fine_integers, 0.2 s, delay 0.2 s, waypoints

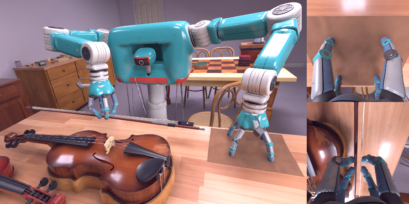R 494 -24 111, 11 1 -99, -71 70 -7, 23, tips 0 -18 123, 18 0 122, 0 18 123, -20 0 122. L 434 452 11, 0 0 -100, 71 -71 0, 126, tips 0 73 123, 73 0 123, 0 -73 123, -73 0 123. Camera 954 338 390, -85 -32 -41, -32 94 -9
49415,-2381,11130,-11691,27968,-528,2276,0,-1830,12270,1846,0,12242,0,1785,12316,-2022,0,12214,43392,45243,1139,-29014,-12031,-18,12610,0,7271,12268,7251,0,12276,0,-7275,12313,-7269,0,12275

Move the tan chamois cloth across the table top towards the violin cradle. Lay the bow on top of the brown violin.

55897,1097,12609,-10682,27160,-1080,906,0,-887,11830,691,0,11719,0,310,11668,-878,0,11722,43456,45221,1081,-29095,-12027,-10,12610,0,7273,12312,7259,0,12235,0,-7237,12319,-7257,0,12301
